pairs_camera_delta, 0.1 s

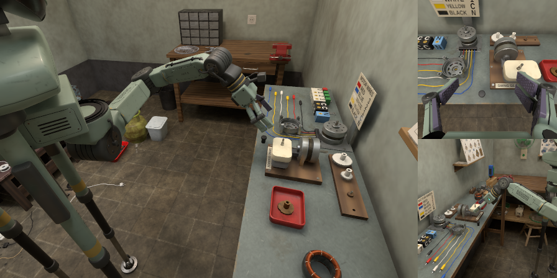R 200 -72 734, 70 66 28, -27 60 -75, 107. Base. Camera 524, -4 -79 -62

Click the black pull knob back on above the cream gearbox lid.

position x=-2 y=+11 z=+32 rotation rx=-0.3 ry=+0.3 rz=-0.4 | base forward=+0 left=+0 turn_left=+0.0
